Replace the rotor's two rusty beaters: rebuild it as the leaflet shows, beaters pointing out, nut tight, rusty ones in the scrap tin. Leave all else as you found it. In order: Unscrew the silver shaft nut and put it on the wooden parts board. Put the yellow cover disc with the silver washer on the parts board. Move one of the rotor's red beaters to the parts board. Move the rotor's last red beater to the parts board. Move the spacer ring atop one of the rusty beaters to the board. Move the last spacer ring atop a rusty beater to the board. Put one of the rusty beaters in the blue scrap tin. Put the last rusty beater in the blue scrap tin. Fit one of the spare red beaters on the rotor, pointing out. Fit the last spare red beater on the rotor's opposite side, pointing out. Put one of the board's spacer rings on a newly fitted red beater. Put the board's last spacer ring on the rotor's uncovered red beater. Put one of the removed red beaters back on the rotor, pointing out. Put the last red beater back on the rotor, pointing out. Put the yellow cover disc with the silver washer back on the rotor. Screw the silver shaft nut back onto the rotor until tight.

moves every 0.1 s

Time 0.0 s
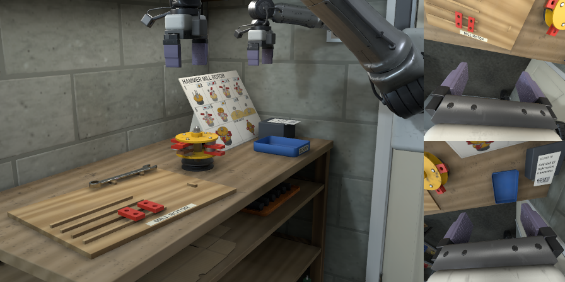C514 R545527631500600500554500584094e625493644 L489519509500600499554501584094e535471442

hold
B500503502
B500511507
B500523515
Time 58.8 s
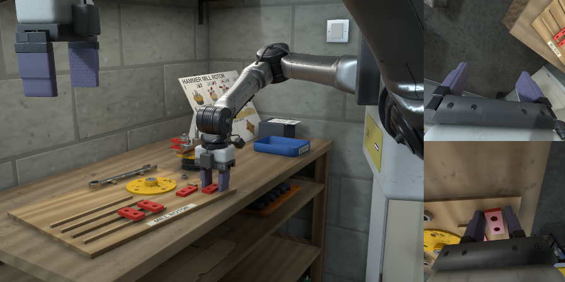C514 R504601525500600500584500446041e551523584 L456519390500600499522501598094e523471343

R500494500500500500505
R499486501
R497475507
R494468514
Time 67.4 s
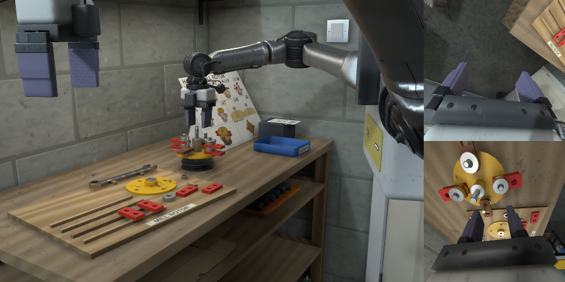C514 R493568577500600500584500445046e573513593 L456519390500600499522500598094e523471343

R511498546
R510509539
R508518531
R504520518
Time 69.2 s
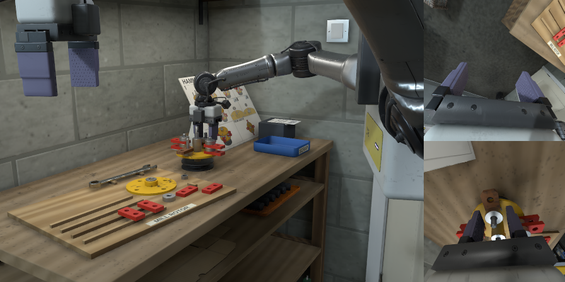C514 R497585596500600500584500446039e577521596 L456519390500600499522501598094e523471343

R500502500500500500461
hold
hold
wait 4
R500494500
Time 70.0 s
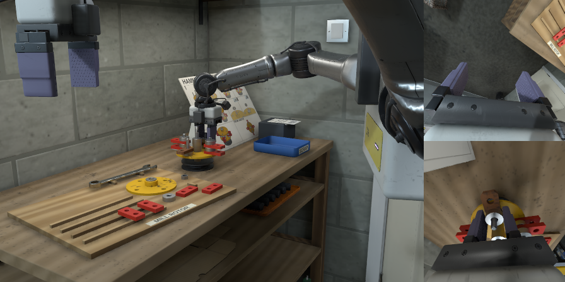C514 R497585596500600500584500446032e577521596 L456519390500600499522501598094e523471343

R500487500
R500479500
R500474500
R499472498
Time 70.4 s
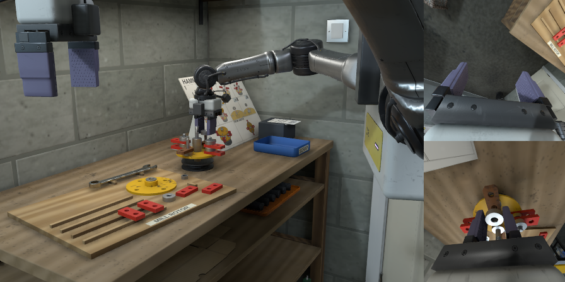C514 R497578596500600500584500446032e578519596 L456519390500600499522501598094e523471343

R497472495
R491473487
R485476478e487487494
R479484469e478487491
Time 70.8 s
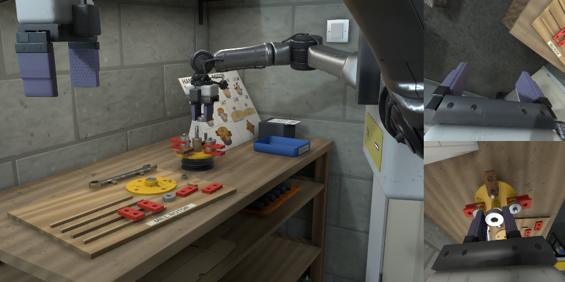C514 R494566591500600500584500446032e576514595 L456519390500600499522501598094e523471343

R476492463e474491489
R473499458e469493486
R471504456e467495484
R472510457e466498483
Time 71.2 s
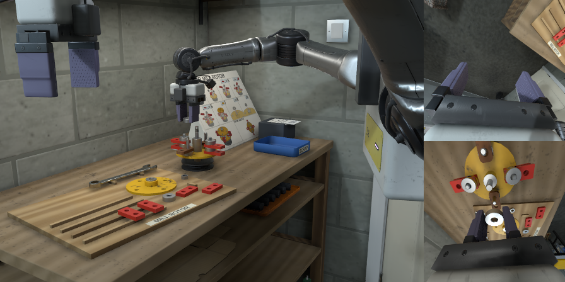C514 R483565574500600500584500446032e563511589 L456519390500600499522501598094e523471343

R474515460e468502483
R478523466e471507484
R482530472e475511486
R487536480e480515489
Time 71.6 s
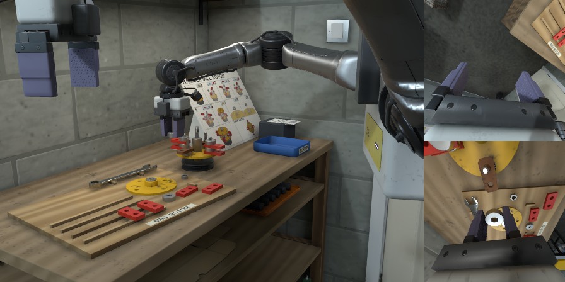C514 R473575559501600500584500446032e550514582 L456519390500600499522501598094e523471343

R491538486e486516492
R495538491e489517494
R497536495e491515495
R498534498
